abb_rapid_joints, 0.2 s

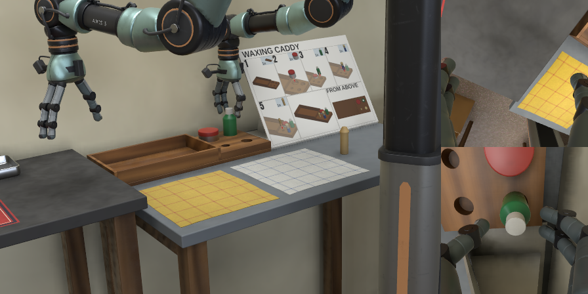R joints 17 13 67 13 -83 22, 504 -342 102, 2 1 -100, 89 -46 1, 57, tips 0 -38 145, 12 37 147, -12 36 146. L joints 24 0 77 0 -101 90, 545 237 205, 0 0 -100, 0 -100 0, 126, tips 0 75 145, 12 -74 147, -12 -74 147. Torso joints 941. Base. Camera -374 1144 510, 50 -82 -29, -86 -51 -5
T_ROB_R: MoveAbsJ [16.6,12.9,67.0,12.9,-83.0,22.3], vmax, fine, tool0;
T_ROB_R: g_MoveTo 57.4;
T_ROB_R: Set_thumb [0.0,-37.9,145.1];
T_ROB_R: Set_index [11.5,36.8,146.9];
T_ROB_R: Set_middle [-11.5,36.3,146.4];
T_ROB_L: MoveAbsJ [23.8,0.0,77.5,-0.1,-101.2,90.0], vmax, fine, tool0;
T_ROB_L: g_MoveTo 126.1;
T_ROB_L: Set_thumb [0.0,75.2,145.4];
T_ROB_L: Set_index [11.5,-74.1,146.5];
T_ROB_L: Set_middle [-11.5,-74.1,146.5];
Set_torso [941.0];
Set_base [0.0,0.0,0.0];

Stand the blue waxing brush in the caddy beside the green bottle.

T_ROB_R: MoveAbsJ [13.6,13.6,78.6,13.4,-91.0,24.2], vmax, fine, tool0;
T_ROB_R: g_MoveTo 58.4;
T_ROB_R: Set_thumb [0.0,-38.4,145.0];
T_ROB_R: Set_index [11.5,37.2,146.9];
T_ROB_R: Set_middle [-11.5,36.7,146.4];
T_ROB_L: MoveAbsJ [23.7,0.0,77.6,-0.1,-101.3,90.0], vmax, fine, tool0;
Set_base [0.1,0.0,0.0];
